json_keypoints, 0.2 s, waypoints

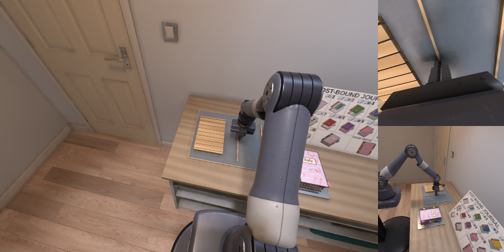R 566 22 22, 1 0 -100, 2 -100 0, 6. Base. Camera 16 170 731, 62 14 -77, 22 -97 0
{"arm": {"points": [565.6, 22.4, 142.2, 566.2, 35.2, 22.2, 566.7, 9.3, 22.3]}, "base": [0.0, 0.0, 0.000]}

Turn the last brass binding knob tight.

{"arm": {"points": [583.1, 23.0, 142.2, 583.2, 33.2, 22.2, 583.5, 13.2, 22.2]}, "base": [0.2, -0.4, 0.001]}
